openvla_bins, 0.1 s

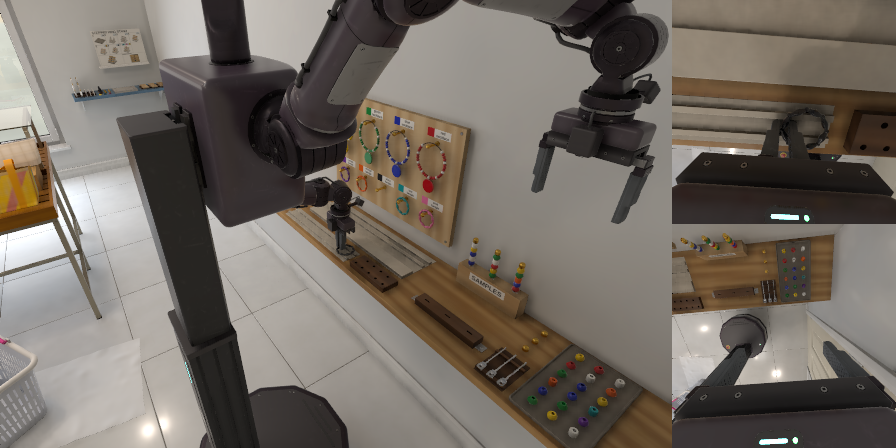R 360 -39 579, 2 86 51, 57 42 -71, 110. L 17 74 1385, 2 86 52, 55 42 -72, 11. Base. Camera 793, -2 -86 -51

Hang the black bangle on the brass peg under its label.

128 128 128 128 128 128 255 128 118 123 130 129 126 0 128 128 128
